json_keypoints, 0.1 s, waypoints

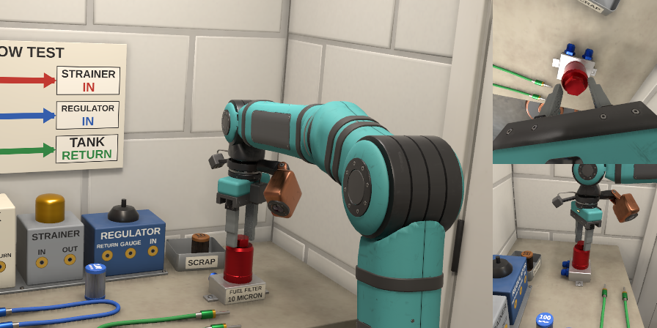R 678 -126 122, 0 0 -100, 42 -91 0, 48. Camera -510 595 580, 83 -51 -22, -51 -86 7
{"arm": {"points": [678.0, -125.6, 241.6, 663.3, -94.6, 121.6, 692.0, -156.7, 121.5]}}

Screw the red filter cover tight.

{"arm": {"points": [671.7, -124.6, 281.2, 650.5, -78.9, 161.3, 692.2, -170.3, 161.1]}}
